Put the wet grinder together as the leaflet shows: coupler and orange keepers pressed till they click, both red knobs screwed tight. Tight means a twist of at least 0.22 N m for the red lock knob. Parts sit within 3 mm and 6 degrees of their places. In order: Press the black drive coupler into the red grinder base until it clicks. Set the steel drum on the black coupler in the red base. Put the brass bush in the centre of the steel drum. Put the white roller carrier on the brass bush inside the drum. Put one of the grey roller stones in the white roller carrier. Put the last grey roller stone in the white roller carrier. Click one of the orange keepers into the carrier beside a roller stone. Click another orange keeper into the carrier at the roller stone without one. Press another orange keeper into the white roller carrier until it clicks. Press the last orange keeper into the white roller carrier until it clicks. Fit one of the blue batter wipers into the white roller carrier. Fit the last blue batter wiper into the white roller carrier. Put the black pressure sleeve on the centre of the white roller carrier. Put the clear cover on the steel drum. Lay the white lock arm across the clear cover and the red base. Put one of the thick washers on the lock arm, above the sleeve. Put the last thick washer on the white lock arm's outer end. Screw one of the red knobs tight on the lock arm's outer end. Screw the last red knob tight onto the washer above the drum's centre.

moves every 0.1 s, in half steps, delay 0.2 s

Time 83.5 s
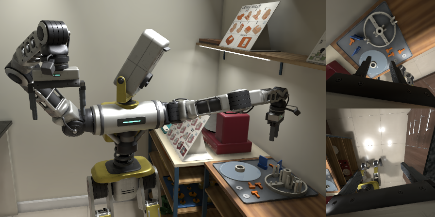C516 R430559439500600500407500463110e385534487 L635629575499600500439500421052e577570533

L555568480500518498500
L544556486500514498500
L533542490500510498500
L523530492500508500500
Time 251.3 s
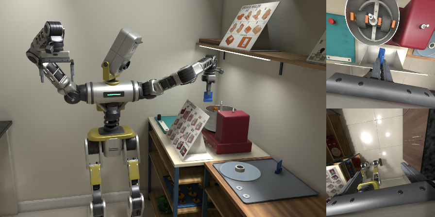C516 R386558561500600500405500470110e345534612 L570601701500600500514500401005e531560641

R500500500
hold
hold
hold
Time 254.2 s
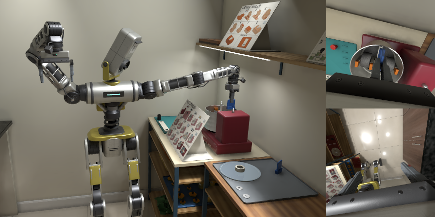C516 R385558561500600500405500470110e344534612 L613622722500600500521500402005e551576686

L500550500
L500536500
L500526500
L500520500
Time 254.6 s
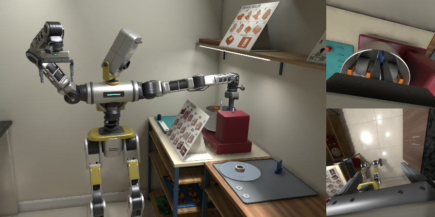C516 R385558561500600500405500470110e344534612 L613634722500600500520500402005e552580684

L500518500
L500516500
L500514500
hold
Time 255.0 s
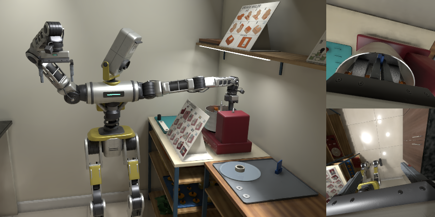C516 R385558561500600500405500470110e344534612 L613639722500600500521500402005e552581684

hold
hold
L500500500
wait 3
L502502500500500500511
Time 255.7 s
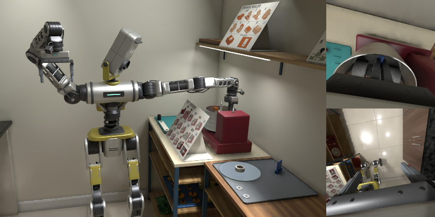C516 R385558561500600500405500470110e344534612 L613640722500600500521500402005e552581684

hold
L500504500
hold
hold
hold
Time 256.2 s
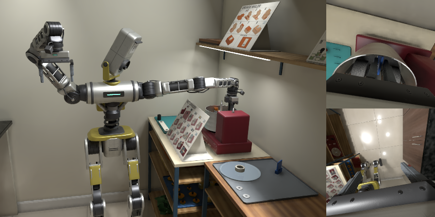C516 R385558561500600500405500470110e344534612 L613640722500600500521500402016e552581684

L500478500
L500454498500498500500
L495434487500494500500
L489424472500490500500
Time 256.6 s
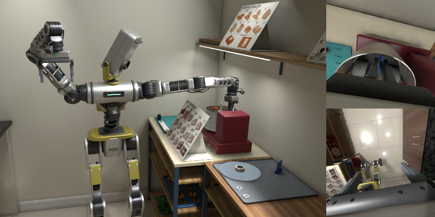C516 R385558561500600500405500470110e344534612 L613635722500600500521500402016e552580684

L472434441500486500500
L456454408500482500500
L447470390500482502500
L444476386500482502500
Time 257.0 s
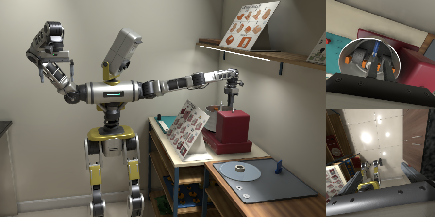C516 R385558561500600500405500470110e344534612 L607622710501600500531500405016e548571668

L444482386501480502500
L443486385501480502500
L443492385500480502500
L443498384499480502500
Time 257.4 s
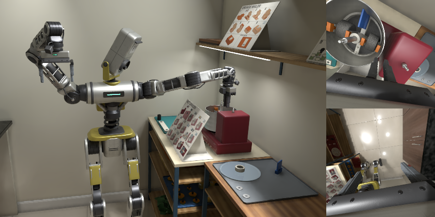C516 R385558561500600500405500470110e344534612 L596617686501600500544500410016e537568644

L444508386499480502500
L447518392500480500500
L459536413500482500500
L470550442500484502500
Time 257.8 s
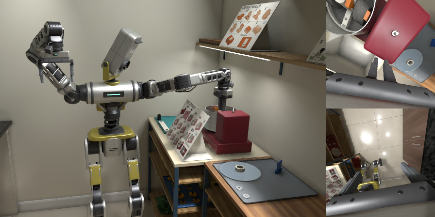C516 R385558561500600500405500470110e344534612 L584619662501600500557500418016e521570626

L486552471499488502500
L495544489
L500530498500496500500
L500520500
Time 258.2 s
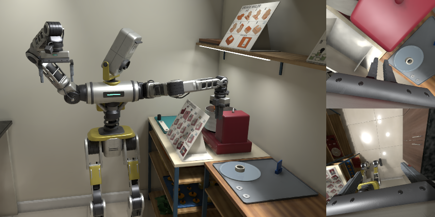C516 R385558561500600500405500470110e344534612 L580629654500600500564500423016e516576621

hold
hold
hold
L500500500 B504500498
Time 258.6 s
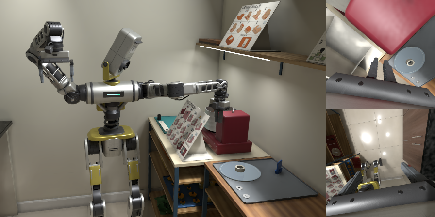C516 R385558561500600500405500470110e344534612 L580631654500600500564500424016e516578620

B515500490
B531499480
L500502494 B546499471
B554499467
R499502496 B556499465
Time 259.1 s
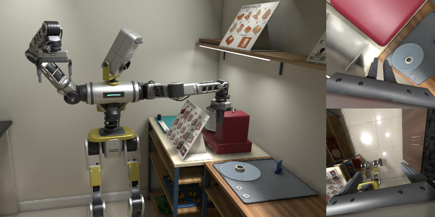C516 R383558555500600500404500474110e344534606 L581631640500600500561500421016e516577605

L500500500 B551498468
B541498474
B526499483
L500498506 B511500494
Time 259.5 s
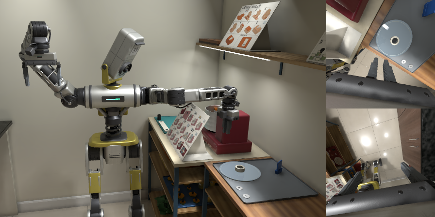C516 R377559536500600500401500483110e343534592 L583631601500600501553500415016e514578575

R503496507 B506500504
L501500506 B512500512
B523501518
B534501525
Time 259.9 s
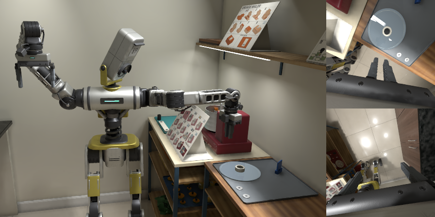C516 R376558532500600500401500484110e344534587 L583631595500600500552500415016e515578570

B543501532
L501500502 B551502539
B557502544
R503500497 B562503548
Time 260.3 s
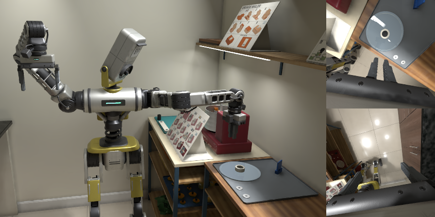C516 R388558513500600500403500476110e353534562 L589631592500600500559500419016e525578562

B566503550
R502500500 B569503553
B570503554
B569504554
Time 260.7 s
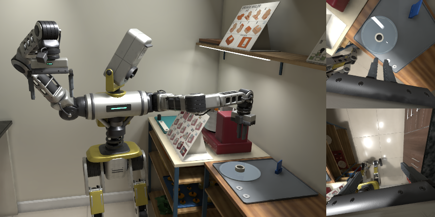C516 R414558482500600500407500463110e372534525 L601631590500600500570500429016e542577549

B568504553
B566503551
B562502548
L500500500 B556502543
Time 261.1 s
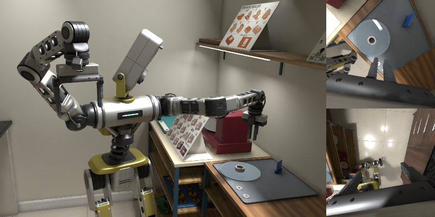C516 R447558453500600500414500448110e398534489 L614631589500600500581500441016e562577540

B549502538
B542502533
B534501526
R498500502 B525500519
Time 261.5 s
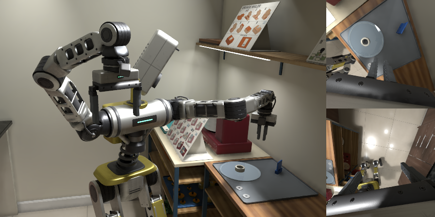C516 R475558433500600500421500438110e421534465 L624631589500600500587500451016e578577535

L498498500 B515500512
L498498500
R496498501
hold
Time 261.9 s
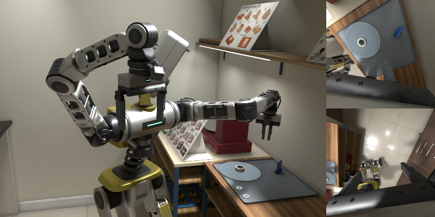C516 R487559427500600500425500434110e429534457 L628631590500600500590500456016e583578534

R498500500
hold
hold
L500500500
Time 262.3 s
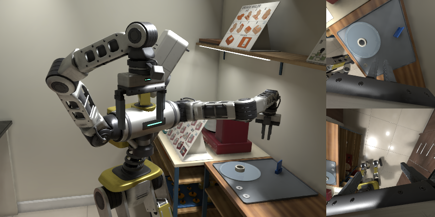C516 R486558427500600500425500434110e429534458 L628631590500600500590500456016e583578534

hold
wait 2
L513512508500504500505
L530524515500508500500
L549538524500514500500
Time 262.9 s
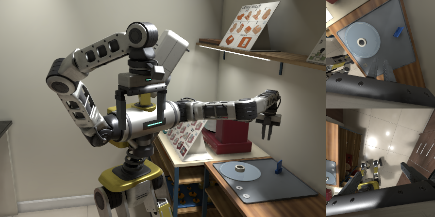C516 R487558427500600500425500434110e429534458 L628631590500600500590500455017e584578534

L560548530500518500500
L569560535500522500500
L573566538500522498500
L565562535500520498500
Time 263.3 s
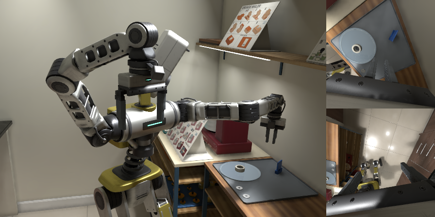C516 R487558427500600500425500434110e429534457 L639640596499600500584501446021e591584545

L552552527500516498500
L540538519498512498500
L528528513498510498500
L518518511
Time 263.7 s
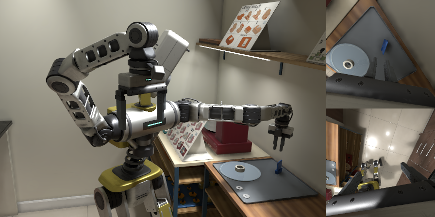C516 R487558427500600500425500434110e429534457 L652653602499600500576501435021e596591559

L511512506500504500500
L506506503
hold
hold
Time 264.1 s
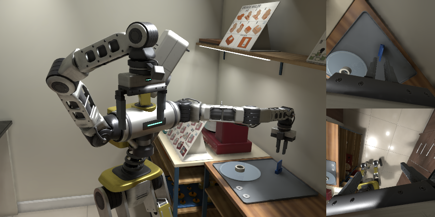C516 R487558427500600500425500434110e429534457 L655656604500600500573500432021e597593563

hold
hold
L500520500
L500540500
L502550500500502498500
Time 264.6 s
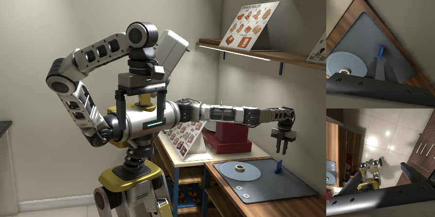C516 R487558427500600500425500434110e429534457 L655658604500600500573500432021e597594563

L502550498
L500546498
L500538500
L500528500
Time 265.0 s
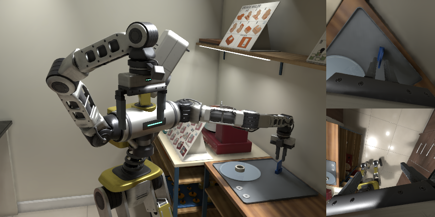C516 R487558427500600500425500434110e429534457 L656668604500600500572500431021e597599564

L500518500
L500508500
hold
hold
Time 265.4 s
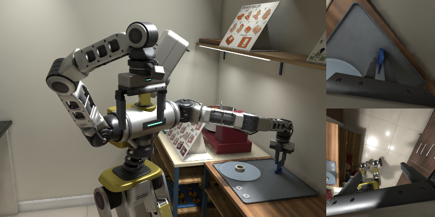C516 R487558427500600500425500434110e429534457 L656673604501600500572500431021e597602565

L500500500500500500479
hold
hold
hold
hold
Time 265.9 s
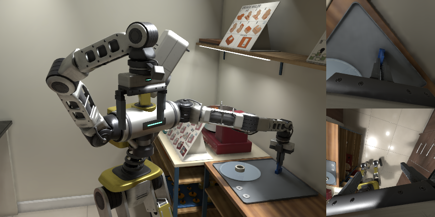C516 R487558427500600500425500434110e429534457 L656673604501600500572499431005e596602565

hold
L498480500
L492458497
L478438486500496500500
L463428476502492502500
L449416467502490502500
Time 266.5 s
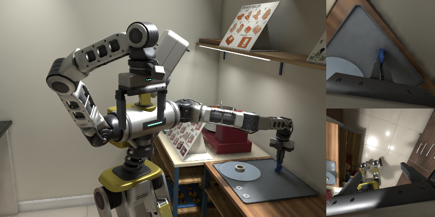C516 R487558427500600500425500434110e429534458 L654667603501600500573499431005e596597560

L439410466500488502500
L435406463500488502500
L433406463500488502500
L431406461500486502500
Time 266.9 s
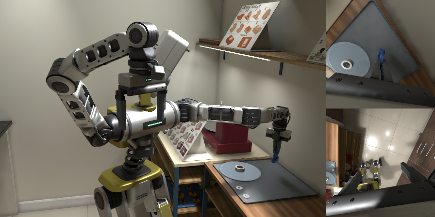C516 R487558427500600500425500434110e429534458 L643649597501600500578500437005e591585544

L429406460500486502500
L430408458500488502500
L430410458500488502500
L429412460500488502500
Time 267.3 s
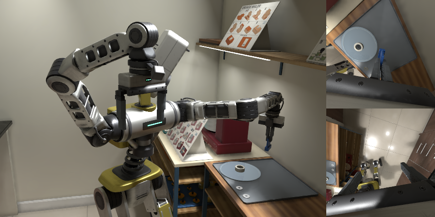C516 R487558427500600500425500434110e429534458 L629629589501600500584500445005e581574532

L431418461500488502500
L441430466500490502500
L452442472500492502500
L465456478500494502500
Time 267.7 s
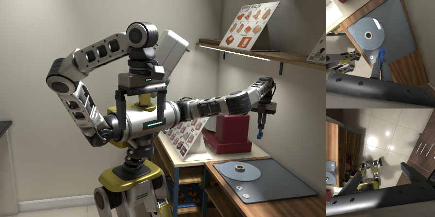C516 R487558427500600500425500434110e429534458 L614611580501600500588499452005e569567523

L474468484
L483480491500498502500
L489486494
L494494497500498500500
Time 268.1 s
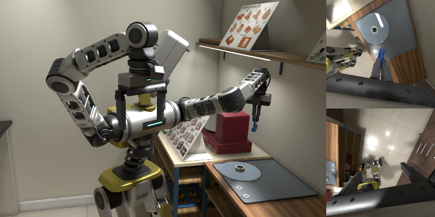C516 R487558427500600500425500434110e429534458 L607602576500600500590500456005e564564520

hold
hold
hold
hold
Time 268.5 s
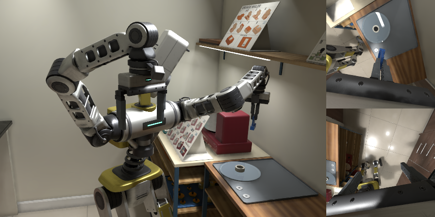C516 R487558427500600500425500434110e429534457 L606601575500600500590500457005e563564520

hold
L502500498
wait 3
B498500499
B492500497
B484500493
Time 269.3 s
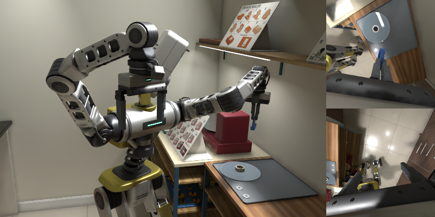C516 R487558427500600500425500434110e429534458 L606601575500600500590500457005e563564520

B474500490
B466500486
B458501483
B451501480
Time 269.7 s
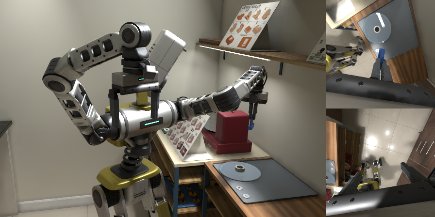C516 R479559432500600500423500436110e420534466 L602601578500600500589500455005e556564525

B445501478
B440501475
B436502473
R498500502 B432502472
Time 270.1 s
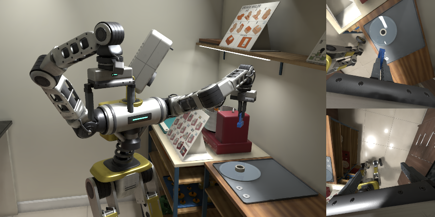C516 R458558449500600500419500441110e400534488 L590601587500600500586500449005e540564537

L500500500 B430502472
B429502471
B429502471
B430502471
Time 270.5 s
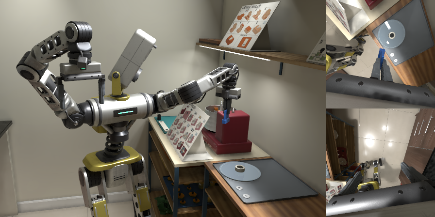C516 R431558474500600500415500448110e376534518 L574601600500600500582500442005e520564555

B432502472
B435501473
R502500498 B439501475
B445501477
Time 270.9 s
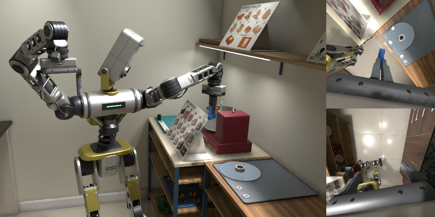C516 R406558501500600500411500455110e356534549 L559601614500600500576500435005e502564574

B451501480
B458501483
L502500500 B465501486
B473500489
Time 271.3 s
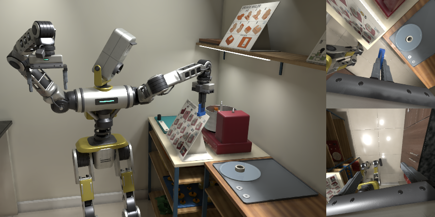C516 R389558523500600500408500461110e342534572 L549601626500600500572500431005e490564588

B482500493
L500500498 B491500496
B497500503
B498500514
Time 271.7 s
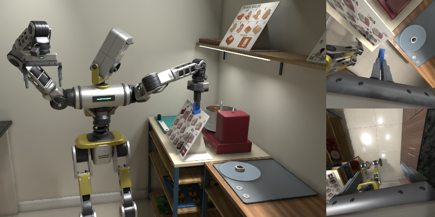C516 R381558534500600500407500464110e337534582 L545601632500600500570500428005e486564595

R502500500 B495500529
L501500504 B492500543
R503498504 B489499555
B487499563
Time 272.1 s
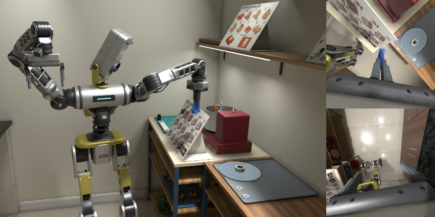C516 R388559533500600500409500459110e343534578 L545601641500600500574500433005e489564602

R502500500 L500500502 B486499570
B486499574
B486499575
B486499573
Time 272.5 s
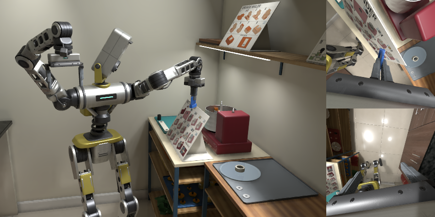C516 R409558536500600500419500442110e357534571 L542601672500600500585500448005e495564624

B487499568
L498500500502500500500 B489499560
B491500549
L501498498 B493500537
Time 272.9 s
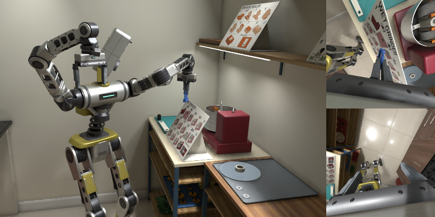C516 R431558544500600500433500426110e372534567 L532601705500600500594500467005e497564647

R499500497 L501498498 B496500523
L501500498
R497502497 L502500494
L501500496
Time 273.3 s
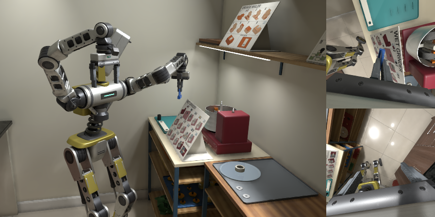C516 R440558549500600500440500420110e378534566 L526601719500600500597500476005e496564655

hold
hold
hold
hold
